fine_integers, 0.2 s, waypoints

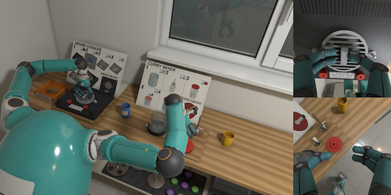R 381 -521 200, 33 -33 -88, -71 -70 0, 45, tips 0 -32 130, 12 31 131, -12 30 131. L 526 166 68, -2 2 -100, -4 -100 -2, 26, tips 0 22 129, 12 -20 130, -12 -20 131. Base. Camera -462 -585 1043, 74 25 -63, 36 -93 6
38075,-52134,20005,26574,-11147,6567,4532,0,-3188,12954,1151,3063,13078,-1151,3047,13120,52551,16600,6750,-31244,637,334,2554,0,2227,12934,1151,-2025,13041,-1152,-2050,13072,0,0,0

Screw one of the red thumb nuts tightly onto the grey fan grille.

38076,-52132,20005,26574,-11147,6567,4514,0,-3189,12982,1152,3008,13066,-1152,3055,13111,52468,16543,7650,-31244,635,331,2680,0,2327,12934,1152,-2092,13040,-1151,-2126,13052,-2,4,2
